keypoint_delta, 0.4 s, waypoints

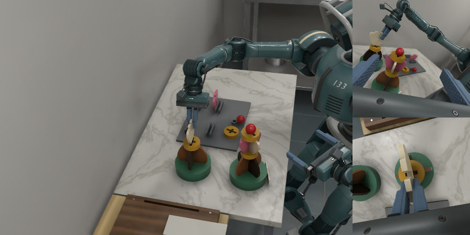R -13 998 1151, -8 94 -34, -97 1 26, 8. L 324 888 904, -53 7 84, 82 -18 54, 110. Base. Camera 1206, -5 64 77, 100 7 0

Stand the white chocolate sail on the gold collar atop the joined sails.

R500510500496500501504500499 L500500500 B500500500
